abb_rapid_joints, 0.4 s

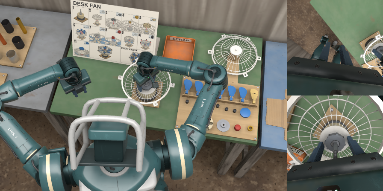R joints 96 38 -107 99 -87 75 -152, 468 -160 89, 0 1 -100, -53 85 1, 69. L joints 117 37 -106 111 -70 84 -91, 407 125 228, 1 1 -100, 33 -94 0, 29. Torso joints 383. Base. Camera -296 -85 1574, 43 -3 -90, -15 -99 -4
T_ROB_R: MoveAbsJ [95.8,38.0,-107.0,99.1,-87.3,75.5,-152.1], vmax, fine, tool0;
T_ROB_R: g_MoveTo 68.8;
T_ROB_L: MoveAbsJ [117.4,36.5,-106.2,110.6,-69.8,83.5,-90.8], vmax, fine, tool0;
T_ROB_L: g_MoveTo 29.2;
Set_torso [383.5];
Set_base [0.0,0.0,0.0];

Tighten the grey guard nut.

T_ROB_R: MoveAbsJ [95.8,38.0,-107.0,99.1,-87.3,75.5,-151.8], vmax, fine, tool0;
T_ROB_R: g_MoveTo 46.0;
